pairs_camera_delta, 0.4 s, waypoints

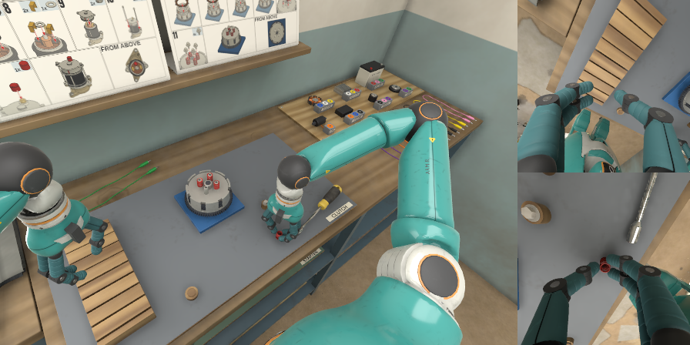R 56 160 754, -8 69 72, 88 39 -27, 10, tips 0 -14 146, 12 12 147, -12 13 147. L -317 159 509, -9 68 72, 39 -65 66, 30, tips 0 24 145, 12 -23 147, -12 -23 147. Base. Camera 692, 9 -68 -73

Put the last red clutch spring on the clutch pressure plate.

R: position x=-2 y=-10 z=-8 rotation rx=+0.0 ry=-0.1 rz=+0.0 grip=-10 thumb thumb_x=+0 thumb_y=+7 thumb_z=-2 index index_x=+0 index_y=-6 index_z=-2 middle middle_x=+0 middle_y=-6 middle_z=-2 | L: position x=+0 y=+0 z=+0 rotation rx=+0.0 ry=-0.2 rz=+0.0 grip=-1 thumb thumb_x=+0 thumb_y=+0 thumb_z=+0 index index_x=+0 index_y=+1 index_z=+0
